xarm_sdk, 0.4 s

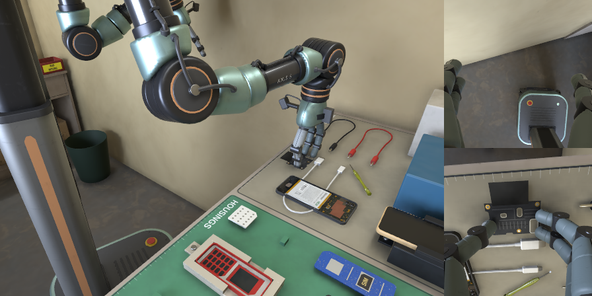R 428 -342 17, 1 0 -100, 95 30 1, 47, tips 0 -35 146, 12 29 146, -12 29 147. L 439 242 161, 37 0 -93, 0 -100 0, 126, tips 0 75 145, 12 -74 147, -12 -74 147. Base. Camera -75 -741 398, 47 72 -51, 84 -55 0
right.set_servo_cartesian([427.6, -341.6, 16.7, 179.3, 0.0, 107.5])
right.set_gripper_position(315)
right.move_thumb(0.0, -35.2, 145.6)
right.move_index(11.5, 28.7, 146.5)
right.move_middle(-11.5, 28.7, 146.5)
left.set_servo_cartesian([439.5, 242.3, 160.5, -179.8, -21.8, 0.0])
left.set_gripper_position(850)
left.move_thumb(0.0, 75.1, 145.4)
left.move_index(11.5, -74.1, 146.5)
left.move_middle(-11.5, -74.1, 146.5)
base.move(0.0, 0.0, 0.0)

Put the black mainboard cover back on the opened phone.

right.set_servo_cartesian([428.5, -341.2, 23.2, 178.9, 0.0, 107.6])
right.set_gripper_position(214)
right.move_thumb(0.0, -26.0, 143.7)
right.move_index(11.5, 22.9, 145.5)
right.move_middle(-11.5, 21.3, 145.5)
left.set_servo_cartesian([439.8, 242.0, 160.6, -179.8, -21.8, -0.1])
base.move(0.0, 0.1, 0.0)
